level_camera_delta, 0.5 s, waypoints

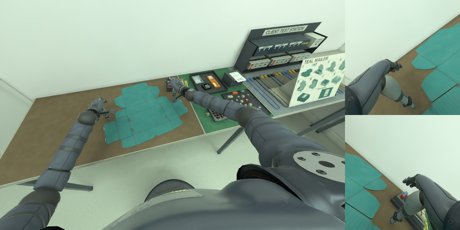R -17 559 639, -34 79 51, -44 -61 66, 96, tips 15 -12 123, 21 106 124, 4 106 125, -13 107 122, -28 104 102. L -420 577 458, -11 93 35, 28 37 -89, 96, tips 15 12 123, 21 -106 124, 4 -106 125, -13 -107 122, -28 -104 102. Base. Head -15 54. Camera 1425, 0 81 59, 100 0 0

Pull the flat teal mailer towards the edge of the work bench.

R501518501500501500500t500500500i500500500m500500500r500500500 L500514500500500500500 B500500500
